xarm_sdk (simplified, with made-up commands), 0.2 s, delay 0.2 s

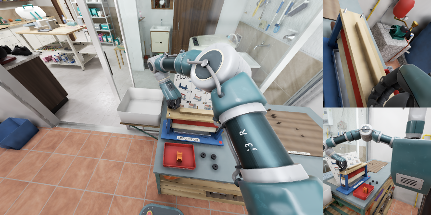R 564 10 199, 1 -2 -100, -68 -73 1, 0, tips 22 46 120, 23 56 124, 6 56 124, -10 43 56, -22 42 51. Base. Camera 134 10 623, 69 10 -72, 14 -99 0
arm.set_servo_cartesian([564.0, 10.0, 198.9, 179.6, -1.1, -42.9])
arm.set_gripper_position(0)
arm.move_thumb(21.5, 46.2, 120.1)
arm.move_index(23.0, 55.6, 124.4)
arm.move_middle(5.6, 55.8, 124.3)
arm.move_ring(-9.7, 42.9, 55.6)
arm.move_little(-22.0, 41.9, 50.7)
base.move(0.0, 0.0, 0.0)

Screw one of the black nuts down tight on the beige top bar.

arm.set_servo_cartesian([564.2, 10.1, 198.5, 179.6, -1.0, -42.9])
arm.move_thumb(17.7, 54.6, 115.7)
arm.move_index(21.9, 46.8, 120.8)
arm.move_middle(5.4, 47.2, 120.3)
arm.move_ring(-9.9, 42.2, 56.2)
arm.move_little(-21.7, 41.9, 50.7)
base.move(0.0, -0.1, 0.0)
